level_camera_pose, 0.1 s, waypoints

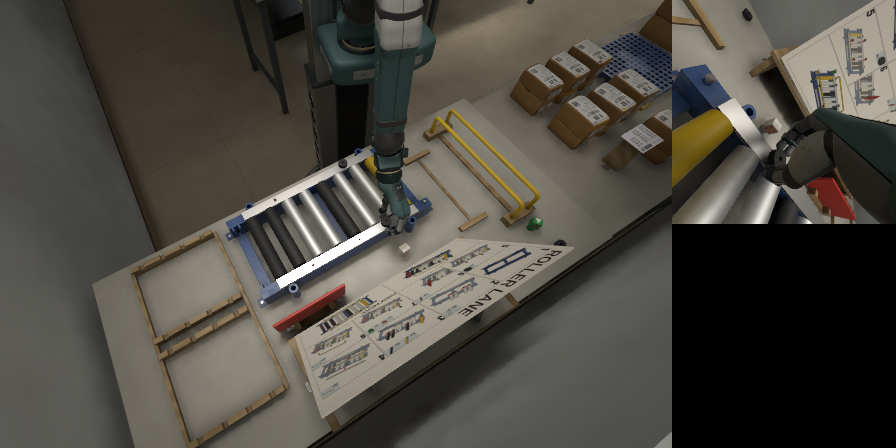R 116 817 406, -28 95 -13, 51 4 -86, 29, tips 20 25 125, 21 69 125, 4 69 125. Base. Camera 902, -3 90 44, 100 3 0
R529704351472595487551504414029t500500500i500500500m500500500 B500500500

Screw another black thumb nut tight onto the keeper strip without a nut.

R529704351472595487551503414001t504544481i500475491m501473487 B500500501
